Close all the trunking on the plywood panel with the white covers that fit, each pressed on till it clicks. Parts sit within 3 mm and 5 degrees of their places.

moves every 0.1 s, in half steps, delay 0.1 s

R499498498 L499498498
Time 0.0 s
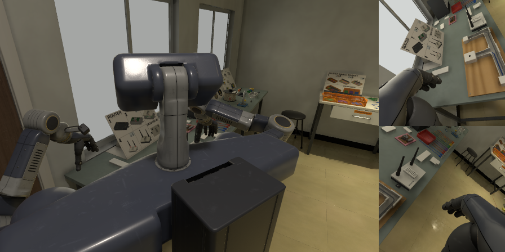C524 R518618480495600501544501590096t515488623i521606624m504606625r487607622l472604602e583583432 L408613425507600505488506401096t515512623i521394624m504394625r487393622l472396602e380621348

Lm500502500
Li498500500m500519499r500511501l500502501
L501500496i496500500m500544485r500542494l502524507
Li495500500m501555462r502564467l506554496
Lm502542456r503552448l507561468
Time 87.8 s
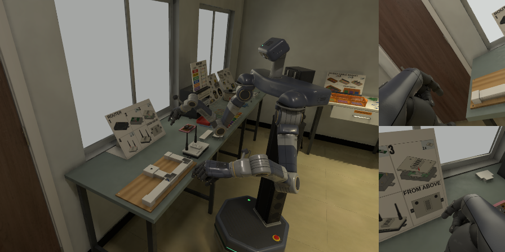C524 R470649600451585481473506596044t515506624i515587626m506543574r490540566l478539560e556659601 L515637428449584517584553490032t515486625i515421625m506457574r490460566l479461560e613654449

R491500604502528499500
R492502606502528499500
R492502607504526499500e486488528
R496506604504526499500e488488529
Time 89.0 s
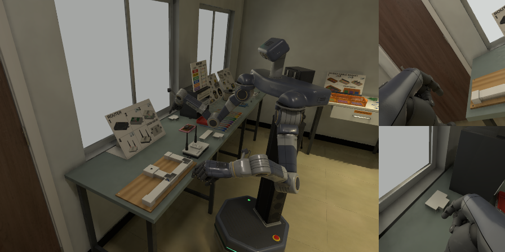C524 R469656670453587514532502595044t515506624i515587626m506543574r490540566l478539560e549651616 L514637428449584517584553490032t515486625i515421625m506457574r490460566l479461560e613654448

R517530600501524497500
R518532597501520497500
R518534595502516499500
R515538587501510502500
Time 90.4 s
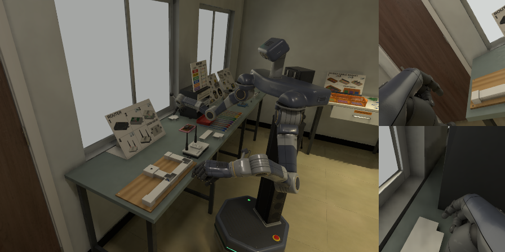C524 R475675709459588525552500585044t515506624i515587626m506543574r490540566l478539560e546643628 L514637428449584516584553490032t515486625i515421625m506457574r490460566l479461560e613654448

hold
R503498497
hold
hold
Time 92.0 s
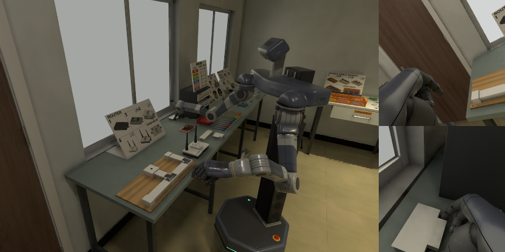C524 R476688708459587526552500585034t515513625i515581626m506543573r490540565l479539559e548645627 L514637428449584517584553490032t515486625i515421625m506457574r490460566l479461560e613654448

Rt504544483i505458483m500500497r500500497l501500497
Rt504545483i506456482m500500497r500500497
Rt503542484i506459484m500500497l501500497
R502494499t503538487i503461486m500500497r500500497l500500498
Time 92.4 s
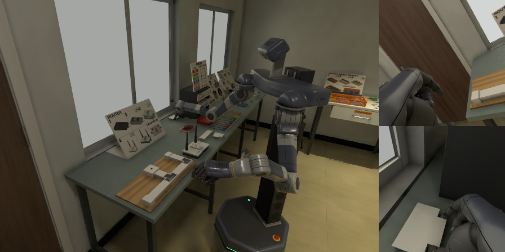C524 R476688708459587526552500585027t515519624i516578626m506543569r490540561l479539556e548645627 L514637428449584517584553490032t515486625i515421625m506457574r490460566l479461560e613654448

R502474499t503531491i503467490m500500497l500500498
R502450493500498500500t504525494i497473493m500500497r500501497l500500498
R502434468500496500500t511523495m500500497l500501498e510512493
R503432442500490500500t511522495i497476494r500501498
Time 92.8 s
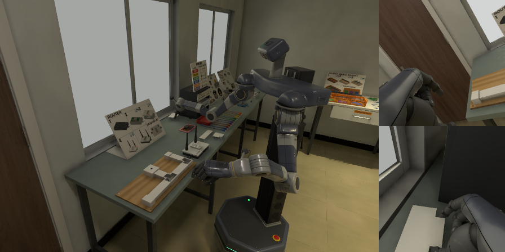C524 R476681707458587525552500586027t512518624i518578626m506544565r490540558l479539553e548645627 L514637428449584516584553490032t515486625i515421625m506457574r490460566l479461560e613654448

R502448434501478502500t506519496i500482496m500501498r500501498l500501499
R503468436501468502500t500515497i500486497l500501499
R505482442501464502500t498514498i501486498m500501499r499501499
R504486446501462502500t497518497i502481497r499502499l500501499
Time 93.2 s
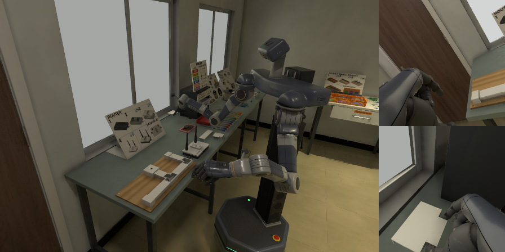C524 R476671693454587518535500594028t519518624i514578625m506544563r490541556l478541551e554652622 L514637428449584517584553490032t515486625i515421625m506457574r490460566l479461560e613654448

R504486446503462501500t499523495i503476495
R504486446503464501500t500526494i503474494
R504488446501464502500t501525494i504475495
R502488447501462502500i504477495
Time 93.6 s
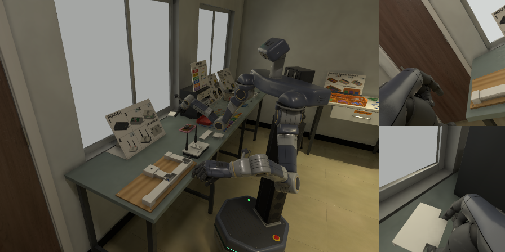C524 R476668680450586505508499600028t517517625i513577625m506545563r490543556l478542551e562658617 L514637428449584517584553490032t515486625i515421625m506457574r490460566l479461560e613654448

R503488449501462502500t500523494
R502488447501464502500
R502488447501464502500
R502488447499462503500
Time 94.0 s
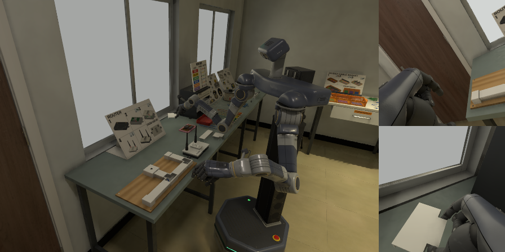C524 R476666668449586492480498598028t516518624i515577625m506545563r490543556l478542551e567662613 L514637428449584517584553490032t515486625i515421625m506457574r490460566l479461560e613654448

R504490446499462503500
R502490447501464502500
R503490449501464502500
R503488449499462503500e511500507
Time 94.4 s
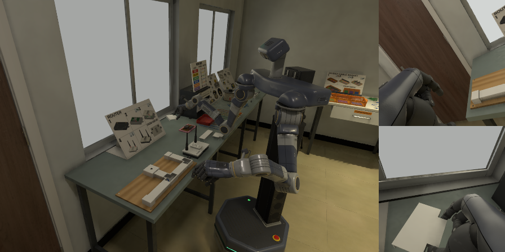C524 R476664655453585478454497588028t516518624i515577625m506545563r490543556l478542551e571663611 L515637428449584517584553490032t515486625i515421625m506457574r490460566l479461560e613654448

R502488447498462501500
R502490447498464501500
R499488446499464503500
R500490448499464503500
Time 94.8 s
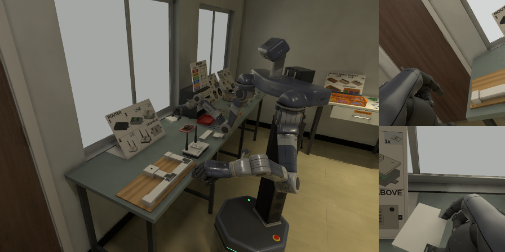C524 R477661643460585465431497572028t516518624i515577625m506545563r490543556l478542551e573664612 L515637428449584517584553490032t515486625i515421625m506457574r490460566l479461560e613654448

R502490447499466503500
R502488447499470503500t500523495
R501490449498478501500
R501492458500488500500
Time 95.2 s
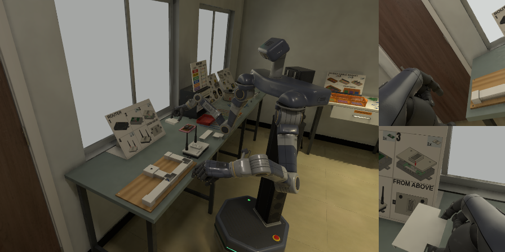C524 R477659631468584456416496553028t516518624i515577625m506545563r490543556l478542551e573663612 L514637428449584517584553490032t515486625i515421625m506457574r490460566l479461560e613654448

R502494474
hold
R503498501498500501500
hold
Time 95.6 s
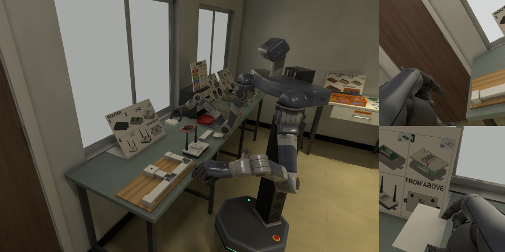C524 R477658626470584455414496550028t515518624i515577625m506545563r490543556l478542551e573664612 L514637428449584517584553490032t515486625i515421625m506457574r490460566l479461560e613654448

hold
hold
hold
R501500502
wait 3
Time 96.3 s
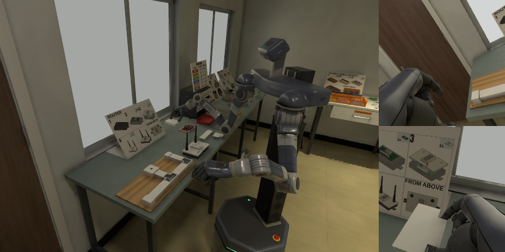C524 R477659626470584455414496550028t515517624i515577625m506545563r490543556l478542551e573664612 L514637428449584517584553490032t515486625i515421625m506457574r490460566l479461560e613654448

B501503500
B506513500
B512526500
B517537501
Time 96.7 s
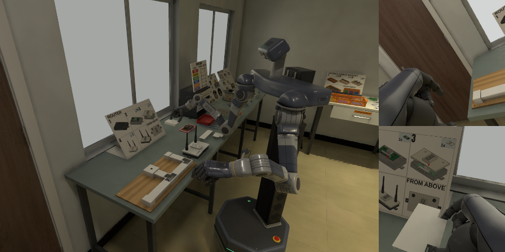C524 R476659624470584454414496551028t515518624i515577625m506545563r490543556l478542551e572664609 L514636426449584516584553490032t515486625i515421625m506457574r490460566l479461560e613654446

B520546501
B523552501
B524554501
B523551501
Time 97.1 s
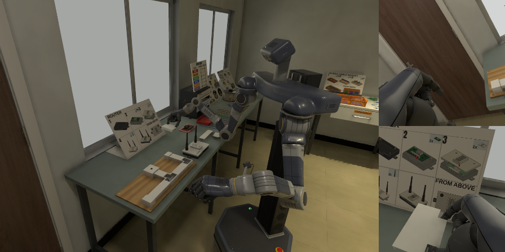C524 R473659599470584455414496550028t515518624i515577625m506545563r490543556l478542551e569664588 L511637401449584516584553491032t515486625i515421625m506457574r490460566l479461560e610654425

B520544501
B516535501
B510523501
B504510500
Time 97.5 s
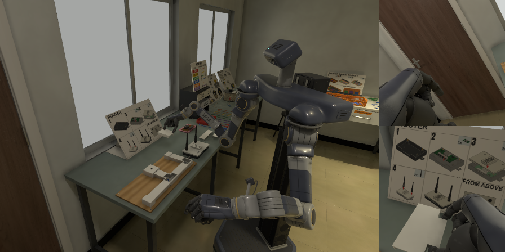C524 R469658579470584455413496550028t515518624i515577625m506545563r490543556l478542551e566664567 L508638380449584517584553491032t515486625i515421625m506457574r490460566l479461560e607654404

hold
hold
hold
hold
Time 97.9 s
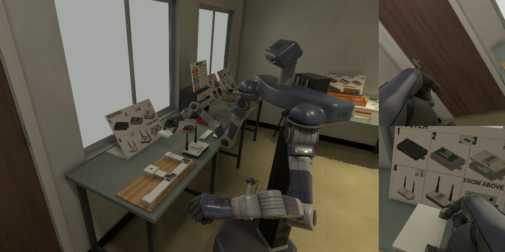C524 R470659579470584454414496550028t515518624i515577625m506545563r490543556l478542551e566664564 L509637381449584516584553491032t515486625i515421625m506457574r490460566l479461560e607654401

hold
hold
hold
hold
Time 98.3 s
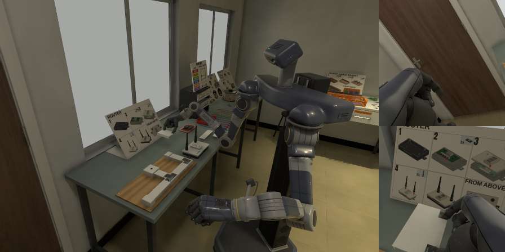C524 R469659578470584455413496550028t515518624i515577625m506545563r490543556l478542551e565664564 L508637380449584516584553491032t515486625i515421625m506457574r490460566l479461560e607654401

hold
R503498476500496500500
R501498451500490500500
R502498441501478502500
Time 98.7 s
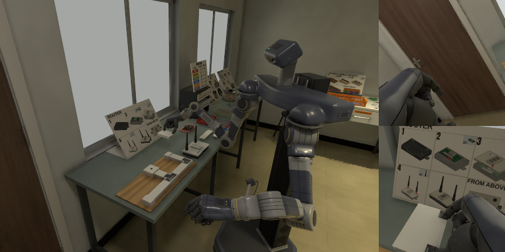C524 R470659575471584454412496548028t515518624i515577625m506545563r490543556l478542551e566664564 L508637380449584516584553491032t515486625i515421625m506457574r490460566l479461560e607654401

R501498439499468503500
R500498441498464501500
R501498443498464501500
R501498443499464503500
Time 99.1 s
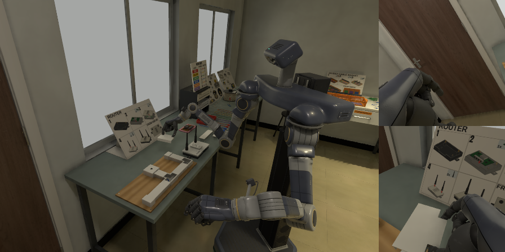C524 R470658561482584448404496526028t515518624i515577625m506545563r490543556l478542551e565664563 L508637380449584516584553491032t515486625i515421625m506457574r490460566l479461560e607654401

R501500443499464503500
R501498443498464501500
R501498443498464501500
R499498444499464503500
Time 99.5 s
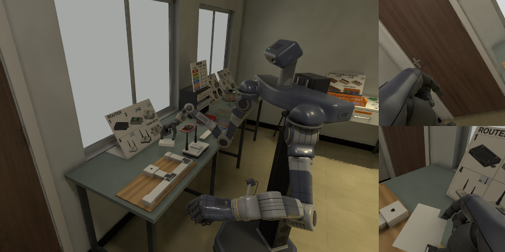C524 R470658548496583444400495499028t515518624i515577625m506545563r490543556l478542551e561662565 L508637380449584516584553491032t515486625i515421625m506457574r490460566l479461560e607654401

R500500441498464501500
R500498441498464501500
R501498443498466501500
R501498443498466501500e470484510
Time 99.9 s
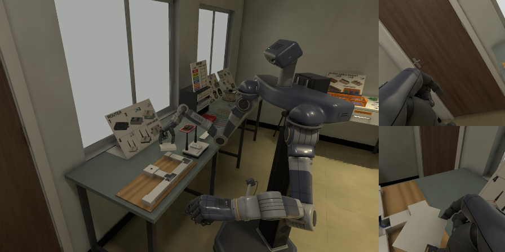C524 R470658535511582445404494472028t515518624i515577625m506545563r490543556l478542551e555660566 L508637380449584516584553491032t515486625i515421625m506457574r490460566l479461560e607654401

R500500441496464501500
R500500441496464501500
R500500441498464501500
R500500441498464501500
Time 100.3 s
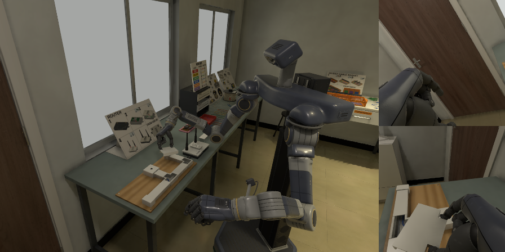C524 R470659522526582448415493447028t515518624i515577625m506545563r490543556l478542551e548656567 L508637380449584516584553491032t515486625i515421625m506457574r490460566l479461560e607654401

R500502441498464501500
R500506441498466501500
R502510441498466501500
R502518441498464501500
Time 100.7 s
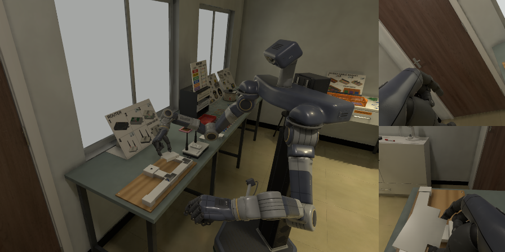C524 R471660509539581456433492426028t515518624i515577625m506545563r490543556l478542551e538650565 L508637380449584516584553491032t515486625i515421625m506457574r490460566l479461560e607654401

R500528441498466501500
R501548451498478501500
R503564463498488501500
R503560482
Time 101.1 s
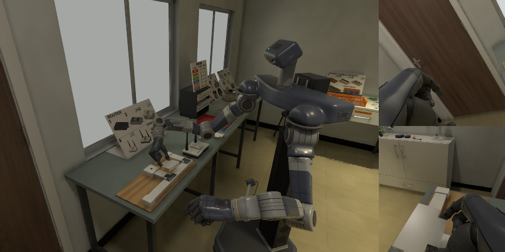C524 R471669498547581465450491414028t515518624i515577625m506545563r490543556l478542551e531645558 L508637380449584516584553491032t515486625i515421625m506457574r490460566l479461560e607654401

R503544495
R503524501
hold
hold
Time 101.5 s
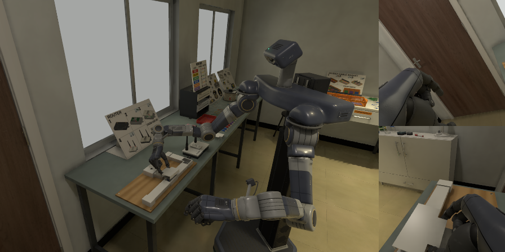C524 R471677496548580465451491413028t515518624i515577625m506545563r490543556l478542551e531647556 L508637380449584516584553491032t515486625i515421625m506457574r490460566l479461560e607654401

hold
R500506500502500499500
R500514500501500497500
R502512499
R502508499
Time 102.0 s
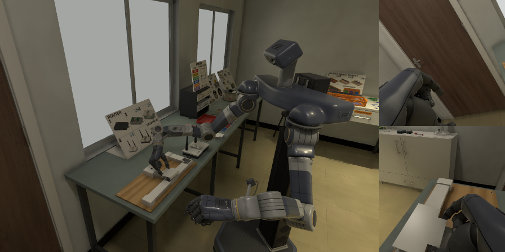C524 R471678496548580465451492413028t515518624i515577625m506545563r490543556l478542551e531646556 L508637380449584516584553491032t515486625i515421625m506457574r490460566l479461560e607654401

R503504495
R504500492503500501500
R504500492507500502500
R503502497509500503500
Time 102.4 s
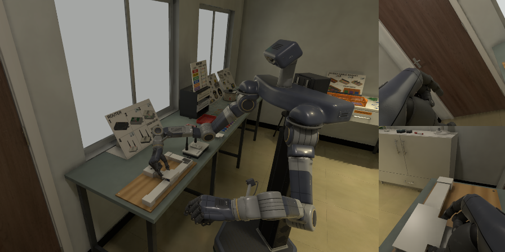C524 R471680495548581466451493413028t515518624i515577625m506545563r490543556l478542551e531647555 L508637380449584516584553491032t515486625i515421625m506457574r490460566l479461560e607654401

R504502499512500505500
R504502499512500505500
R502504499509500503500e496494506
R501504502507500502500
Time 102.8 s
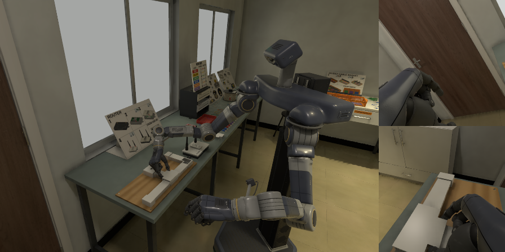C524 R471681494546584473451499413028t515517624i515577625m506545563r490543556l478542551e531647555 L508637380449584516584553491032t515486625i515421625m506457574r490460566l479461560e607654401

hold
hold
R503504501
R501506502t502518497i502482497
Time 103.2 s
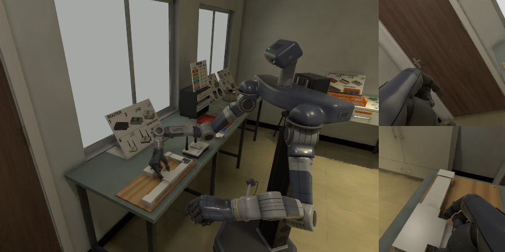C524 R471681494545586475451501413028t515518624i515577625m506545563r490543556l478542551e531646556 L508637380449584516584553491032t515486625i515421625m506457574r490460566l479461560e607654401

R501504502t500506499i500494499
Rt500499500i500501500
Rt500498500i500502500
Rt500497500i500503500
Rt500496500i500504500
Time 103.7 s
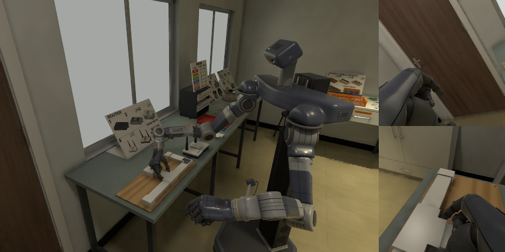C524 R471682494545586475451501413032t515515624i515580625m506545563r490543556l478542551e531646556 L508637380449584516584553491032t515486625i515421625m506457574r490460566l479461560e607654401

Rt500495500i500504500m500499505r500498504l500499504
Rt500497500i500501500m500498507r500499504l500499503
R503496501m500498508r500498507l501498506
R503478501502500499500m500500506l500500503
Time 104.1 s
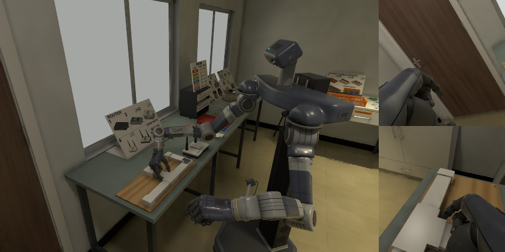C524 R471682495545586475451501413037t515511624i515583625m506543568r490542559l478540554e531646556 L508637380449584516584553491032t515486625i515421625m506457574r490460566l479461560e607654401

R507460502503500497500m500501504r500500504l500500503
R530460509509500495500r500500502l500500502
R554474516513500494500r500500502
R554496516512500492500m500500501
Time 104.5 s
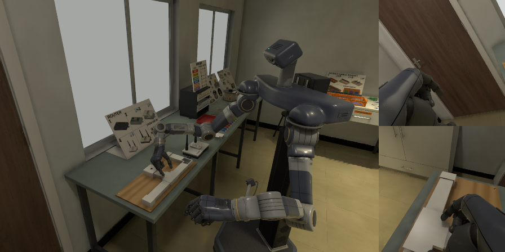C524 R475676496548586480451506413037t515511624i515583625m506544573r490541564l478540558e531646557 L508637380449584516584553491032t515486625i515421625m506457574r490460566l479461560e607654401

R538514513508500493500r500500502l501500501
R519522507
R507522502
R503524501l500499501
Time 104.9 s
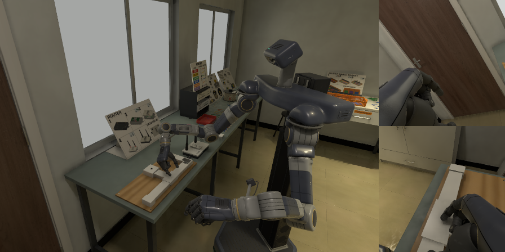C524 R482677498550585483451512414037t515511624i516582625m506544574r490541566l479540559e536650559 L508637380449584516584553491032t515486625i515421625m506457574r490460566l479461560e607654401

R505532503i499502500
R507534502i498503500
R507534502
R507534502i497504501
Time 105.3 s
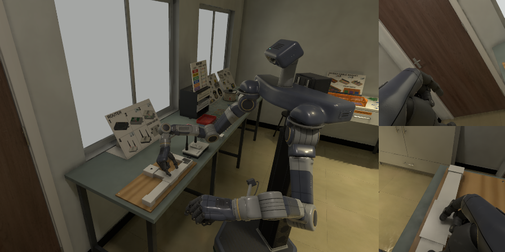C524 R481678498549585481451508413036t515511624i518580624m506544574r490541566l478539560e537651559 L509637380449584516584553491032t515486625i515421625m506457574r490460566l479461560e607654401

Ri496505501
Ri496506501
Ri495508501
R509530503i494508501 L497496505t500504500i500495500
R509510503i494509501 L494484521497500499500t500508500i500492500
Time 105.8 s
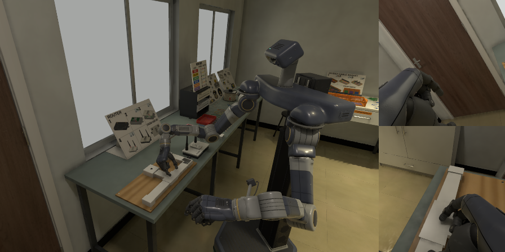C524 R481679498548585480451507413036t515511624i518579625m506544574r490541566l478539560e537651559 L509637380449584516584553491032t515486625i515421625m506457574r490460566l479461560e607654401

R507488508i493509501 L489468539495498497500
R493458525508500498500i493508500 L484450562489492493500
R482430542503504503500i496504500 L482438581481488487500
R483430552498512513500i502496500e497488530 L482436594476484485500
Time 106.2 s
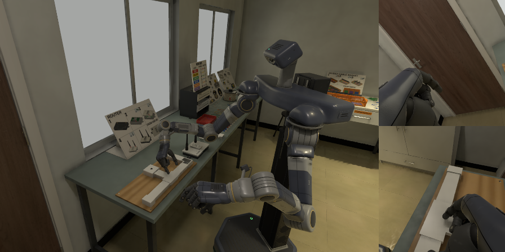C524 R480672501549585483451511414040t515511624i512589626m506544574r490541566l478539560e535650559 L506630390452587509587549491044t515494625i515413625m506457574r490460566l479461560e604653400

R485444553494518521500i503494499 L480442597476482483500
R485454551491520524500 L477454600477482482500
R484460549491520526500 L473464601477480482500
R484462549492520528500 L472476603479478479500e382414493
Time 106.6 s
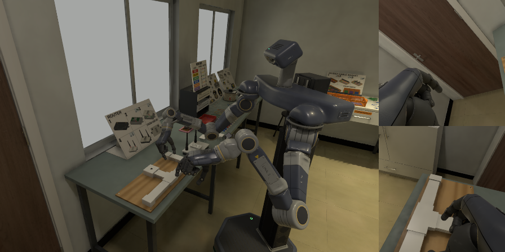C524 R476661512532591473439498421038t515511624i515583625m506544574r490541566l478539560e538650566 L501618410464593487593535495044t515494625i515413625m506457574r490460566l479461560e590642391

R484462549492520528500 L473488605479478479500e380414517
R485464551492518528500 L475504605479478479500e384428545
R485464551494516527500 L476516602481478479500e394440568
R485464551494516527500 L477528598481478481500e407454584
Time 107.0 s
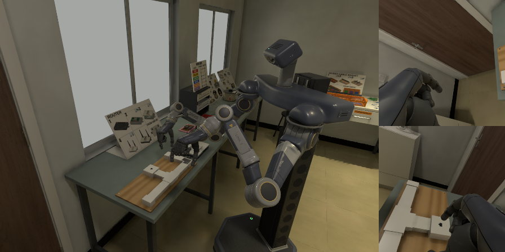C524 R471653523508593465430480431038t515511624i515583625m506544574r490541566l478539560e545654568 L496617432483593467598520507044t515494625i515413625m506457574r490460566l479461560e564624395

R483464552493516530500 L475540594481478481500e421458588
R485464551493516530500 L476550590483478478500e433430574
R484464549495516529500 L478554583483476480500e443410571
R486466547495514529500 L483554571486478483500e457438577
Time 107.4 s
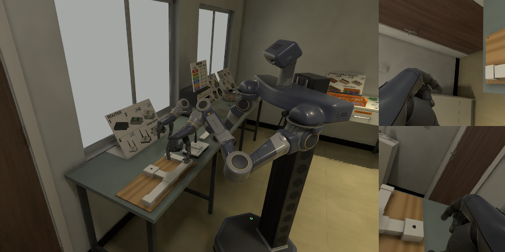C524 R466645534483590461429461442038t515511624i515583625m506544574r490541566l478539560e551657569 L491627452505588453597507522044t515494625i515413625m506457574r490460566l479461560e546611413

R486468542495510525500 L486552561491484486500e471476579
R488474535497506516500 L488544548495490491500
R488478529499504509500 L492532534499496496500
R494486514 L499516517
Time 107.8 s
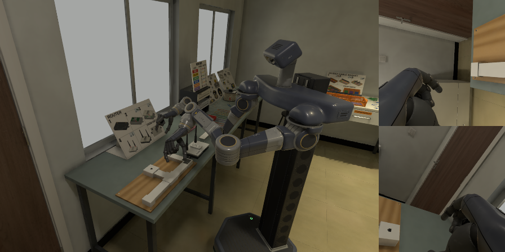C524 R462638543466585460432448448038t515511624i515583625m506544574r490541566l478539560e553658570 L488637465518584448594500533044t515494625i515413625m506457574r490460566l479461560e539603429

R501494502501500502500 L503504503
hold
R504498499
hold
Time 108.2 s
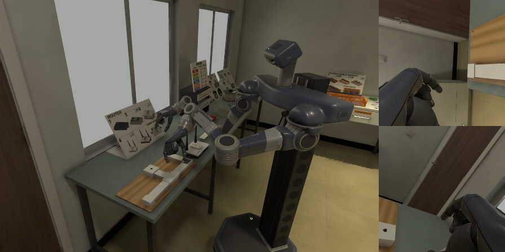C524 R461637545465585460433448448038t515511624i515583625m506544574r490541566l478539560e553657571 L488638466518584449594500533044t515494625i515413625m506457574r490460566l479461560e539604432

hold
B498498496
B492493484
B483486468
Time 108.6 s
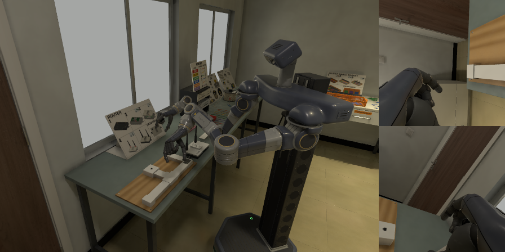C524 R462637547465585460432448449038t515511624i515583625m506544574r490541566l478539560e553657571 L487639467518584449595500532044t515494625i515413625m506457574r490460566l479461560e538604432

B474479453
B467474442
B463471435
B463471433
